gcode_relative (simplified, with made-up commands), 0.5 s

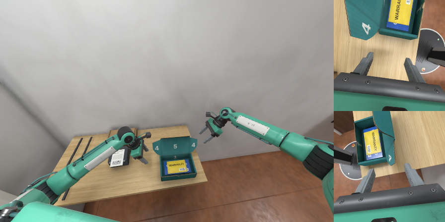R 640 -135 198, -22 53 -82, 96 26 -9, 69. L 477 199 151, 6 -36 -93, -96 -26 4, 72. Base. Head 10 39. Camera 140 16 796, 76 13 -63, 17 -99 0

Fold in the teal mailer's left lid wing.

T1 G91 G1 X-14.4 Y41.9 Z-51.1 A-0.1 B0.0 C0.2 S63.5
T2 G91 G1 X89.5 Y23.0 Z8.9 A-12.8 B-1.2 C0.9 S52.4
